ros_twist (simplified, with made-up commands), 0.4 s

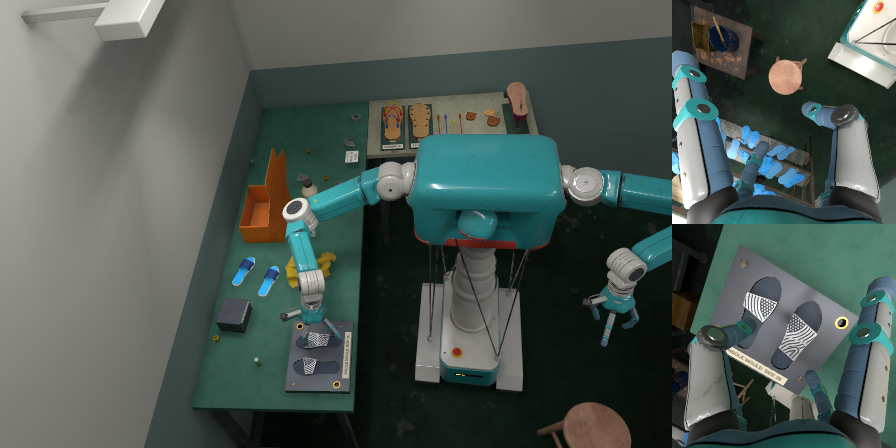R 440 -500 123, 22 -12 -97, -96 16 -24, 79, tips 0 -46 123, 95 0 110, 0 46 123, -93 0 112. L 361 350 187, 19 4 -98, -35 -93 -10, 56, tips 0 35 123, 96 0 109, 0 -35 123, -93 0 111. Base. Camera 1170 -85 1598, -60 -21 -77, -17 98 -14

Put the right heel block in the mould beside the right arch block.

right_twist: {linear: {x: -0.222, y: 0.039, z: 0.039}, angular: {x: 0.13, y: -0.01, z: -0.70}}
right_gripper: {position: 0.079}
right_thumb: {thumb_x: 0.000, thumb_y: 0.000, thumb_z: 0.000}
right_index: {index_x: 0.003, index_y: 0.000, index_z: -0.003}
right_middle: {middle_x: 0.000, middle_y: 0.000, middle_z: 0.000}
right_ring: {ring_x: -0.003, ring_y: 0.000, ring_z: -0.005}
left_twist: {linear: {x: 0.000, y: 0.000, z: 0.000}, angular: {x: 0.00, y: 0.00, z: 0.00}}
left_gripper: {position: 0.056}
left_thumb: {thumb_x: 0.000, thumb_y: 0.000, thumb_z: 0.000}
left_index: {index_x: 0.000, index_y: 0.000, index_z: 0.000}
left_middle: {middle_x: 0.000, middle_y: 0.000, middle_z: 0.000}
left_ring: {ring_x: 0.000, ring_y: 0.000, ring_z: 0.000}
cmd_vel: {linear: {x: 0.000, y: 0.000}, angular: {z: 0.000}}
